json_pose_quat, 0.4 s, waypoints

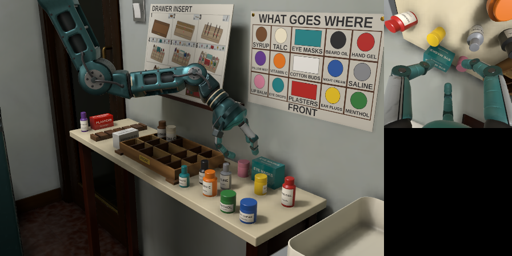R 542 -238 934, 46 -3 -89, -12 99 -10, 64, tips 0 -40 152, 35 20 153, -35 20 153. Base. Camera -54 -1131 1335, 41 86 -31, 90 -44 -1
{"arm": {"position": [0.542, -0.238, 0.934], "rotation": [0.237, -0.073, 0.968, -0.036], "gripper": 0.064, "thumb": [0.000, -0.040, 0.152], "index": [0.035, 0.020, 0.153], "middle": [-0.035, 0.020, 0.153]}, "base": [0.000, 0.000, 0.000]}

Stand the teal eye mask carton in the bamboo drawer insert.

{"arm": {"position": [0.614, -0.280, 0.925], "rotation": [0.146, -0.107, 0.983, 0.014], "gripper": 0.063, "thumb": [0.000, -0.039, 0.152], "index": [0.035, 0.020, 0.152]}}
